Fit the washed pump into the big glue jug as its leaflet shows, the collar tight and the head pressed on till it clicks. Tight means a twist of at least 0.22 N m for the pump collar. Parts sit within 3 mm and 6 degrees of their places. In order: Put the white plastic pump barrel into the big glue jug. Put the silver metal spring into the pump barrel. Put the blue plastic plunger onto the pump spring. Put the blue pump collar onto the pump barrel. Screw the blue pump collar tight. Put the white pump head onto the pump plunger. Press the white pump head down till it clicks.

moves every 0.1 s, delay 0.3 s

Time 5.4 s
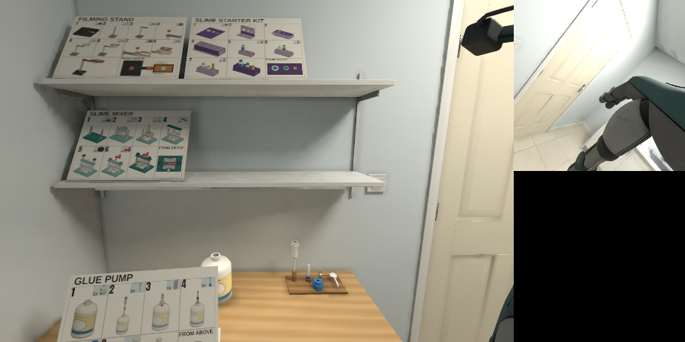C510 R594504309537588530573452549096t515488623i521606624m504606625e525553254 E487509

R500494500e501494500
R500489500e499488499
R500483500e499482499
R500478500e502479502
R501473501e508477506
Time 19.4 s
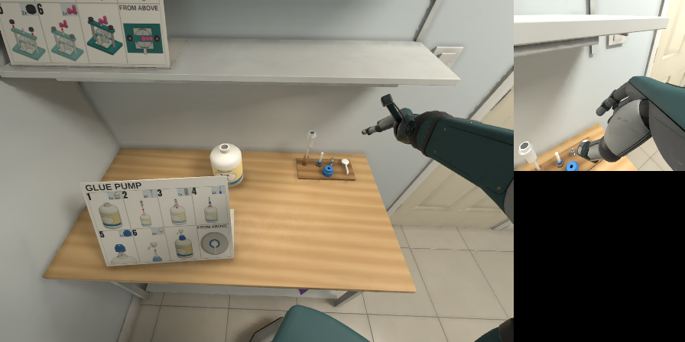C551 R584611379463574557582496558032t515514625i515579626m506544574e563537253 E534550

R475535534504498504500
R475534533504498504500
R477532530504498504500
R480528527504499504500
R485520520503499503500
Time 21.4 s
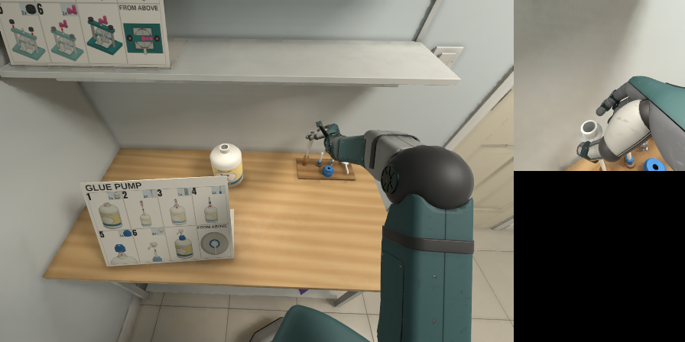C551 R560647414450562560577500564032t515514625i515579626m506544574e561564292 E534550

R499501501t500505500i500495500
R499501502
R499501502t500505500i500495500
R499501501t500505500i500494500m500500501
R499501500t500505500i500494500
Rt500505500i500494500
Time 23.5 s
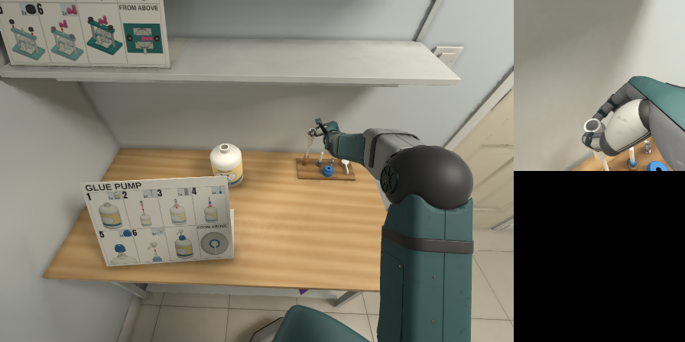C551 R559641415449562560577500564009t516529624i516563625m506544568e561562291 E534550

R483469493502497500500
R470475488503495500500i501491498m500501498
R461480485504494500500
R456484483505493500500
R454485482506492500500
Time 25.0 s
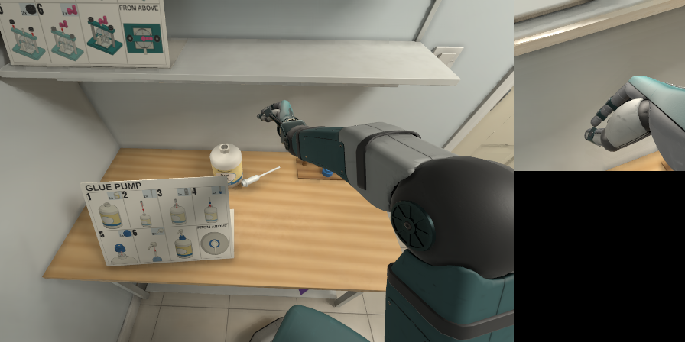C551 R504608393430547553553485583000t515536624i516556626m506544575e546544268 E534550

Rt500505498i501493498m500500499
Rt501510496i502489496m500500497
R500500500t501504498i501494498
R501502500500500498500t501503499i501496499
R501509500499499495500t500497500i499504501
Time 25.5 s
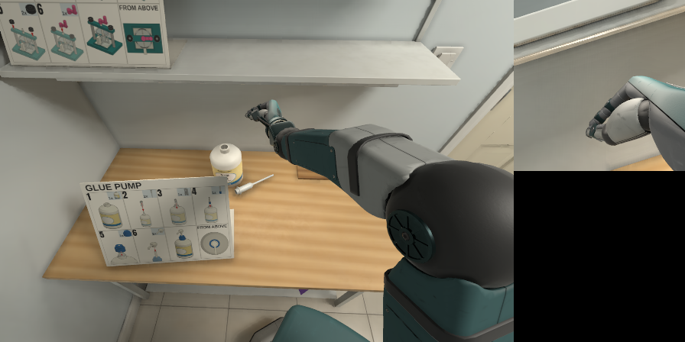C551 R499607391428546552550484585000t515540624i517551625m506543574e545544267 E534550

R501518500498497490500t500490500i499512500m500500502
R501528500498495484500t500487500i498516500
R501537500497493479500i499513499m500500502
R501543500496491476500
R501546500495489474500
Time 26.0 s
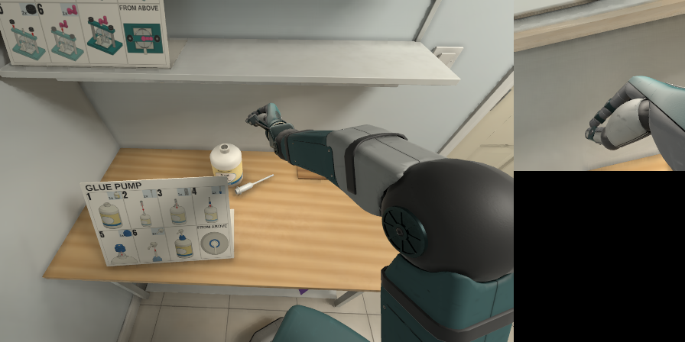C551 R499615391434558548544478587004t515532624i516559626m506543573e544545270 E534550

R501548500495488474500
R500547500495487475500
R500547500495486476500
R501547500495485476500
R501548500495484477500
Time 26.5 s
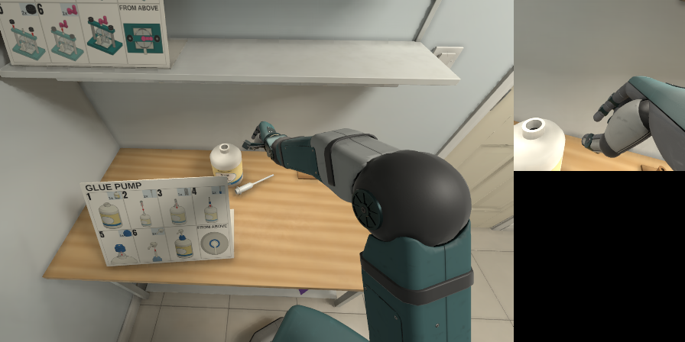C551 R501643391463588529509473596013t515527624i515567625m506543574e541552279 E534550

R500548500495483478500
R500549499495482479500
R501547499495482480500
R501542499495483482500
R500535500496485486500
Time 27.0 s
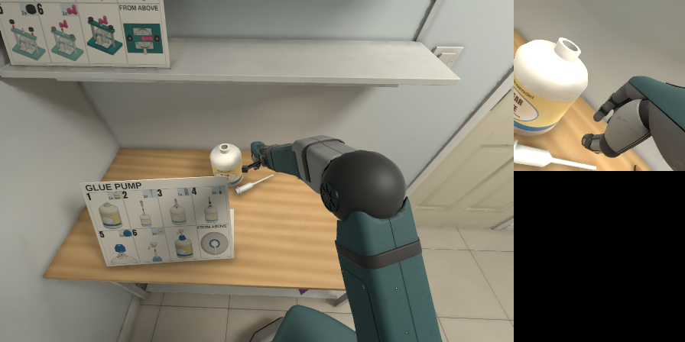C551 R502671390497599513469486594013t515527624i515567625m506543574e537565291 E534550

R500525500497489490500
R500515499498494494500
R500506499500497498500
hold
hold
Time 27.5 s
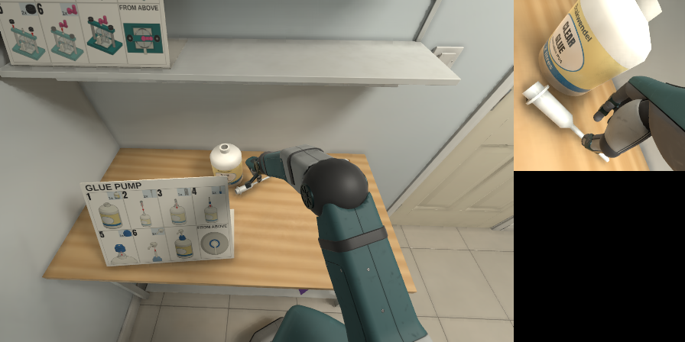C551 R503685389515599508449500586013t515527624i515567625m506543574e534575297 E534550

R500504501
R500509501
R500512501
R500512500
R500511500
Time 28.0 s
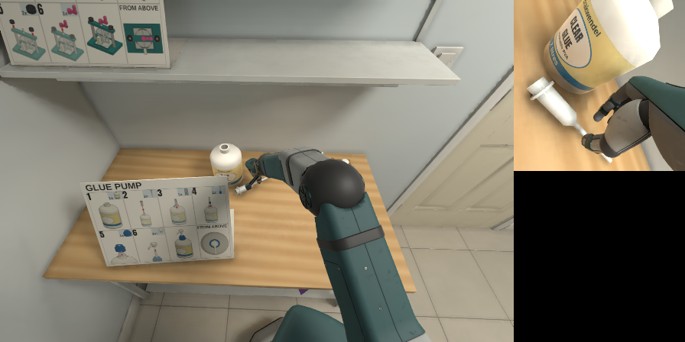C551 R503687390515598509449500586013t515527624i515567625m506543574e534577298 E534550

R500510500
hold
R500502500
hold
hold
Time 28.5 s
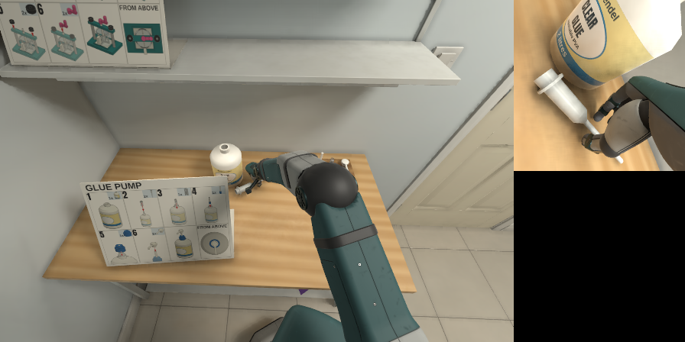C551 R503692390515598509449500586013t515527624i515567625m506543574e533581300 E534550

Rt500505500i500496500
hold
Rt500505500i500496500
Rt500504500i500495500
Rt500504500
Ri501495500
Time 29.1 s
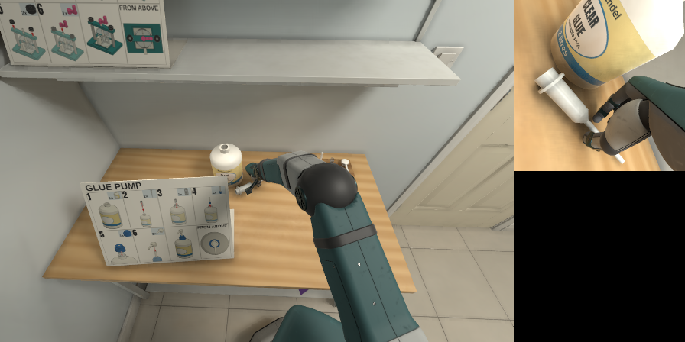C551 R503692390515598509449500586007t515531624i516563625m506543574e533581300 E534550

Rt500504500i501495500
Rt500504500i501495500
Ri500495500
Rt500501499i500498499
Rt500505498i501494497m500500499
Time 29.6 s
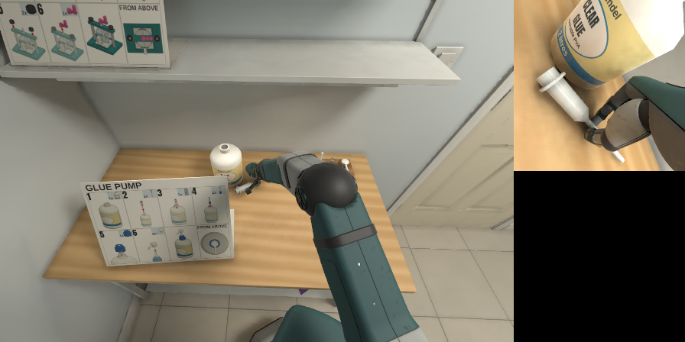C551 R503692390515598509449500586000t515536624i516557626m506543574e533581300 E534550

Rt501509497i502491496m500500497
Rt501510497
Rm500500497
Rm500500497
Ri501491497m500500497
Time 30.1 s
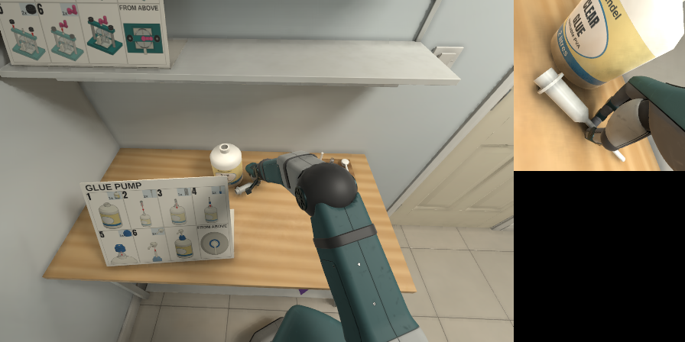C551 R503692390515598509449500586000t515537624i517555625m506543572e533581300 E534550

Rm500500497
hold
Rm500500497
hold
hold
Rm500500497
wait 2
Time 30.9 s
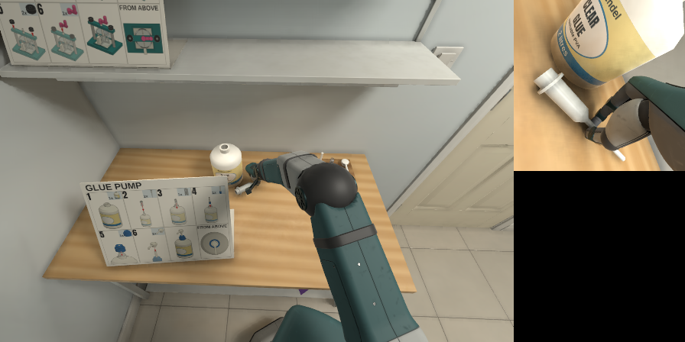C551 R503692390515598509449500586000t515537624i517555625m507544566e533581300 E534550

R505500496501498499500m500501499
R511500492503496497500
R518500486505494495500
R524501482506492492500
R528500479508490490500
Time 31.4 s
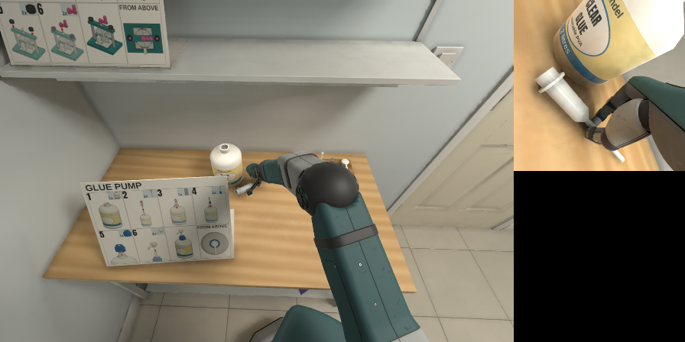C551 R505692388517598512446499584000t515537624i517555625m507544563e534579299 E534550

R530501477508489489500
R529501477508490489500
R527501481507492491500
R520501486505495493500
R514501491503496495500
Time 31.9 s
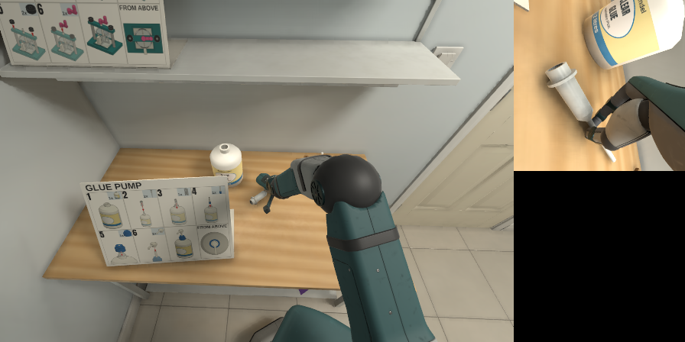C551 R520693378529591530432498573000t515537624i517555625m507545563e539571296 E534550

R508500496
hold
hold
hold
Rt501505499i501496499
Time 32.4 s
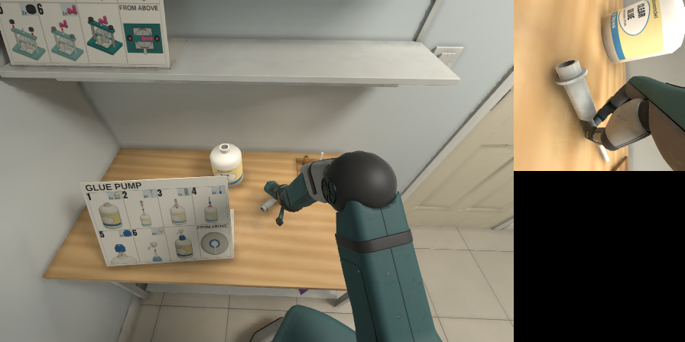C551 R526693374534587536428500569000t515537624i517555625m507545563e541568295 E534550

R500500500500500500500t501500500i500499500
Rt500498500i500502500
Rt500496500i500504500
Rt500489500i499512500m500500502
Rt500478500i499523500m500497504
Rt500482500i499519500m500499507
